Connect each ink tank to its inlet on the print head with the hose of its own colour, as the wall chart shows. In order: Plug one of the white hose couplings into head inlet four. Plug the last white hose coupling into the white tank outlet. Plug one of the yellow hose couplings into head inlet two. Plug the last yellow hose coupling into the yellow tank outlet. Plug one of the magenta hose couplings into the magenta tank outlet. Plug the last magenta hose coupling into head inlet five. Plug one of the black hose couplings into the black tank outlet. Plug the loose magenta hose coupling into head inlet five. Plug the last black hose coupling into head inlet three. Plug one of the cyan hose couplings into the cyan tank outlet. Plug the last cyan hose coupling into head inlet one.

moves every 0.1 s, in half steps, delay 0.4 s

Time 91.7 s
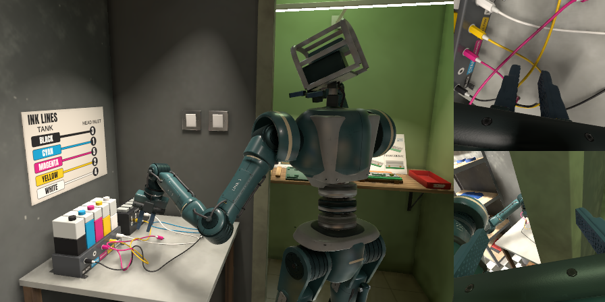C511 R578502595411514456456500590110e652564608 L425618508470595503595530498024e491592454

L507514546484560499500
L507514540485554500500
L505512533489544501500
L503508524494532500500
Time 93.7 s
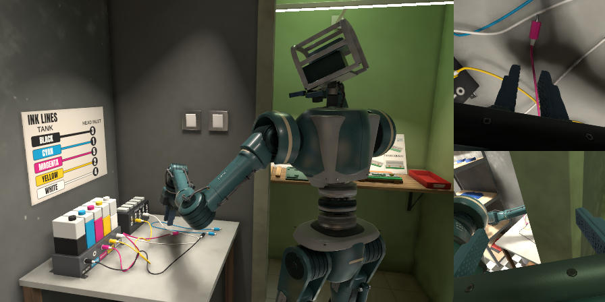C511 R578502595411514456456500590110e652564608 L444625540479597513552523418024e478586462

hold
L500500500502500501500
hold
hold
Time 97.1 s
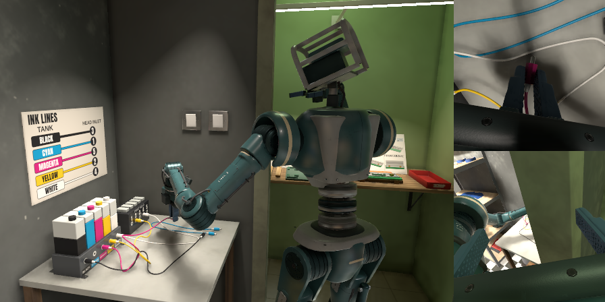C511 R578502595411514456456500590110e652564608 L444623547490598518572519433013e478589469

L487502521512438495500
L487500521512438495500
L487500521512438495500e524526540
L488502519512438495500
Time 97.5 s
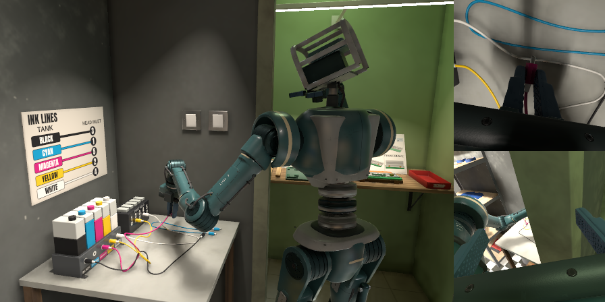C511 R578502595411514456456500590110e652564608 L442624551485597518594519473013e481594476

L490502520512438493500
L487500521514440496500
L487500521514438496500
L485500523516438496500
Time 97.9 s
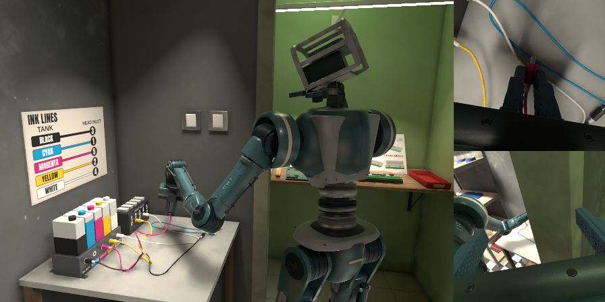C511 R578502595411514456456500590110e652564608 L439624555481596519597515520013e485599484

L484500526516438496500
L474502540512440501500
L460500557510440507500
L453500567509442511500
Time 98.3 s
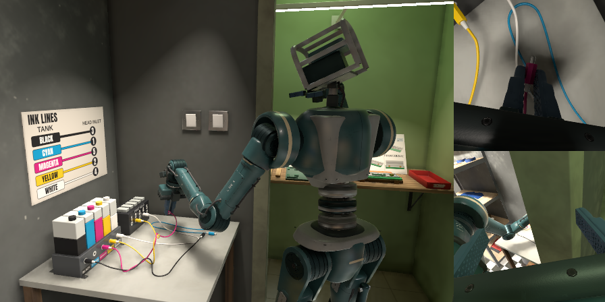C511 R578502595411514456456500590110e652564608 L436624560476595519579508561013e490602493

L450504569511446514500
L454518557509458513500
L456530541508472509500
L468532522505486506500
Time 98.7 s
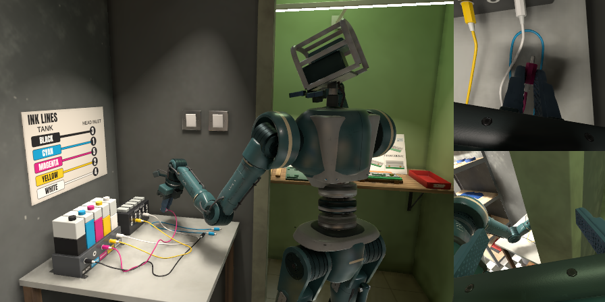C511 R578502595411514457456500590110e652564608 L429624570465593514544503590013e492601508

L481528509
L491516502
hold
L500500500
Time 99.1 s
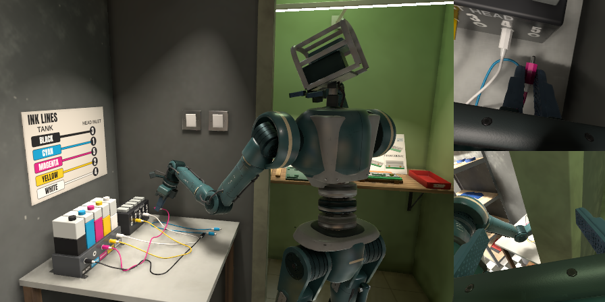C511 R578502595411514457456500590110e652564608 L420630580457590510522500598013e491597518

hold
L500500500
L494500498501498498500
L487498496499498496500
L484498497
L484500499
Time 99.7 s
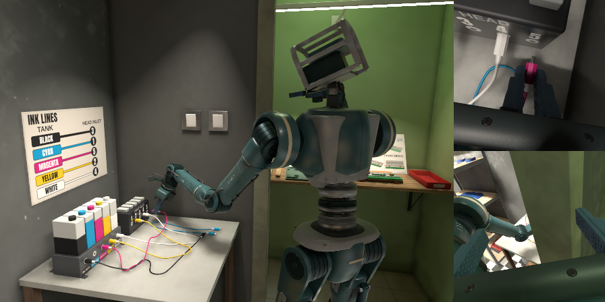C511 R578502595411514456456500590110e652564608 L419632580456589510522500598013e491597518

L484500504
L484498504
L484500504
L482500503
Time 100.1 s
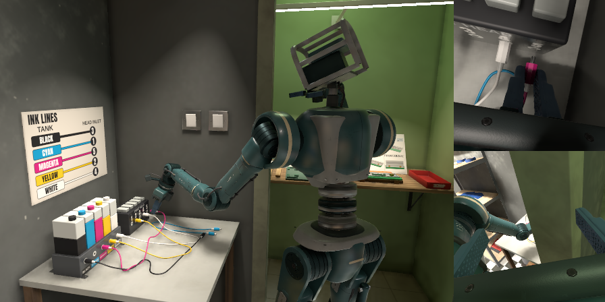C511 R578502595411514456456500590110e652564608 L416632579458590509521500598013e490595519

L482496505
L479496506
L479496506503500505500
hold
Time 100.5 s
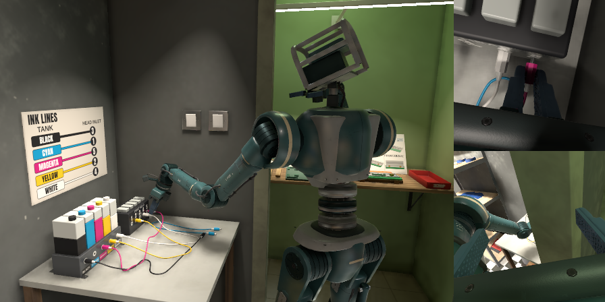C511 R578502595411514456456500590110e652565608 L413632580459591508521500598013e487592521

L493496504
L498496501
L504496501
L508496500
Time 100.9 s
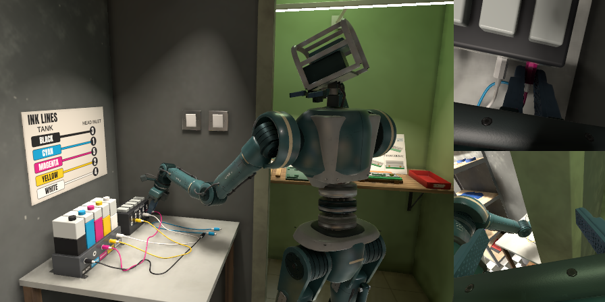C511 R578502595411514456456500590110e652565608 L412632580459591508521500598013e487591522

hold
hold
L502496501
L498496501
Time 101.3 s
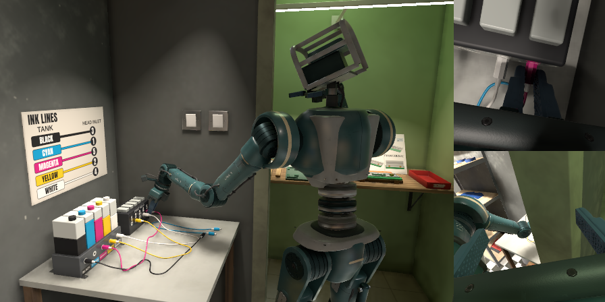C511 R577502595411514456456500590110e652564609 L412632580458590509521500598013e487593521

L493496502
L491496503
L495496503
L499496502501500502511
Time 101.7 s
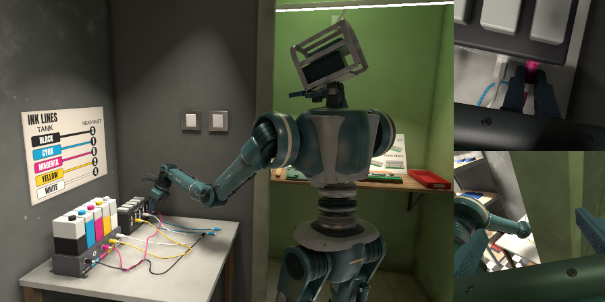C511 R578502595411514456456500590110e652564609 L412632580458590509521500598013e487593521

hold
hold
hold
hold
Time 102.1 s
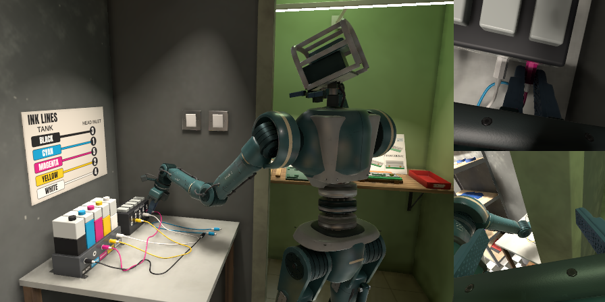C511 R578502595411514456456500590110e652565608 L412632580458590509521500598015e487592521

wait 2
L507490498503500497500
L514480494505504491500
L532468484506510487500
L552462474506518485500
